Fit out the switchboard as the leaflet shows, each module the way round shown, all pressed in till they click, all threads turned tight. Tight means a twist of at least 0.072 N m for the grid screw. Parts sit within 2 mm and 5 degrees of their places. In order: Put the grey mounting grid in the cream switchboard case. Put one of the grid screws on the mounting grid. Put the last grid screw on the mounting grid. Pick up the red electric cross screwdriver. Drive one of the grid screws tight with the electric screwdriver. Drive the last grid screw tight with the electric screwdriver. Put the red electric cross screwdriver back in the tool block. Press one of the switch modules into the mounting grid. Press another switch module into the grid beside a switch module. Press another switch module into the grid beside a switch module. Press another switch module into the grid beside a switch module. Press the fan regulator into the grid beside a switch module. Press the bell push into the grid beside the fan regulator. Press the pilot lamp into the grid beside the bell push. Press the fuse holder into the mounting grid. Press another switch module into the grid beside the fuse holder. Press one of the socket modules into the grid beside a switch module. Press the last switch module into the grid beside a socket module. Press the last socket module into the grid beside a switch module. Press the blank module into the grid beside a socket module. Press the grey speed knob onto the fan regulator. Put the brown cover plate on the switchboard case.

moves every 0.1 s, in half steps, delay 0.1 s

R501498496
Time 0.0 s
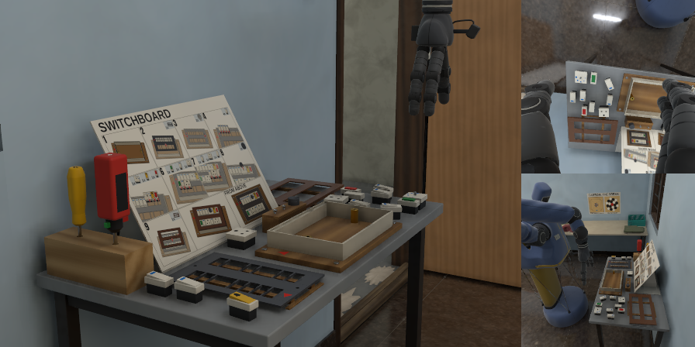C513 R590551616500600500454500411152t500408677i515590678m485590678e694431622

hold
R500498498
Re501502506
hold
Re500498510
Re499496512
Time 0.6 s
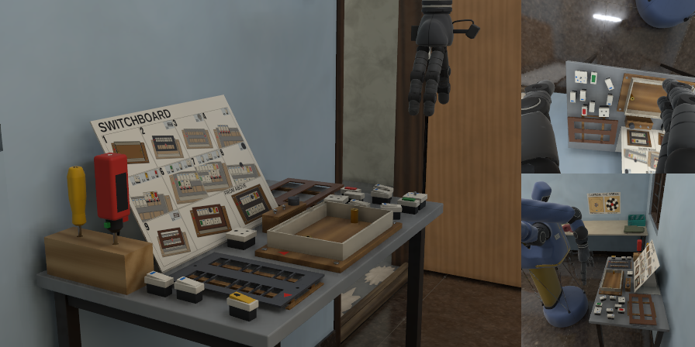C513 R590551616500600500454500411152t500408677i515590678m485590678e694431622

Re497494512
Re497494512
Re497492514
R501498496e496492516
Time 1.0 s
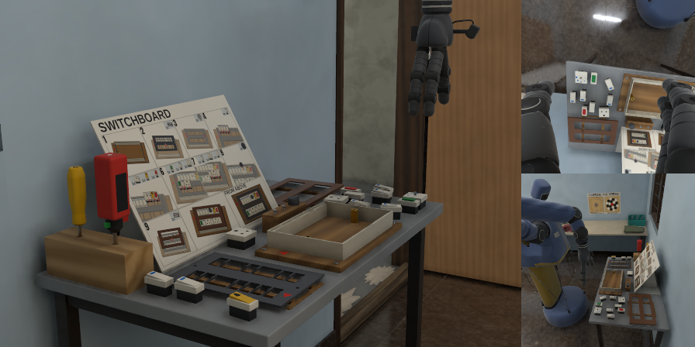C513 R590551616500600500454500411152t500408677i515590678m485590678e693428624

Re496492516
R500498498e496490518
Re494488517
Re492486517
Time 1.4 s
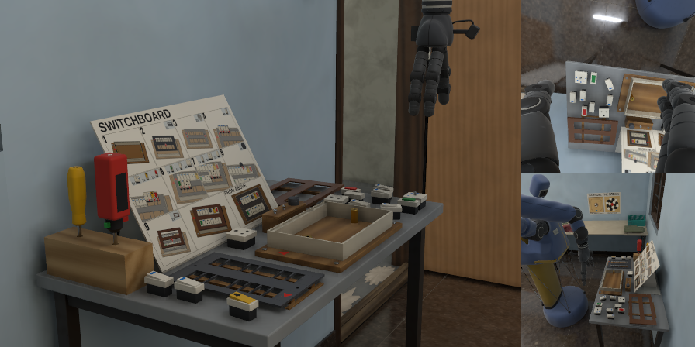C513 R590551616500600500454500411152t500408677i515590678m485590678e691425627

Re492486517
Re491486519
Re491486519
Re491484519
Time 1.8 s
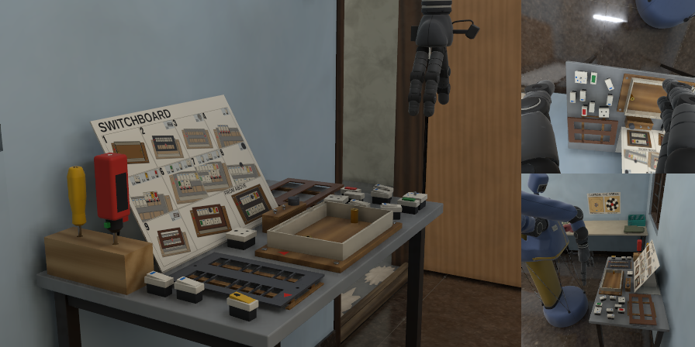C513 R590551616501600500454500411152t500408677i515590678m485590678e688420630

Re491484519
Re490484518
R500498498e490484518
Re490484516
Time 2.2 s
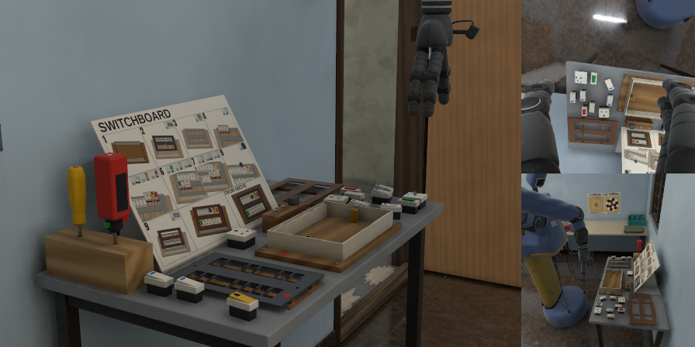C513 R590551616501600500454500411152t500408677i515590678m485590678e685414633

Re490486516
Re490486516
Re490484516
Re490484516
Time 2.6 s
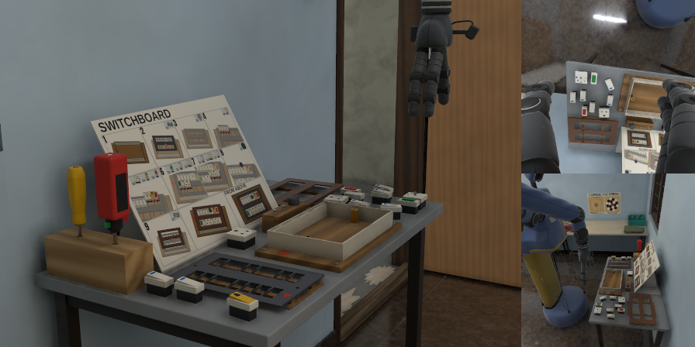C513 R590551616501600500454500411152t500408677i515590678m485590678e681409636

Re490486516
Re488484516
Re489484514
Re489486514
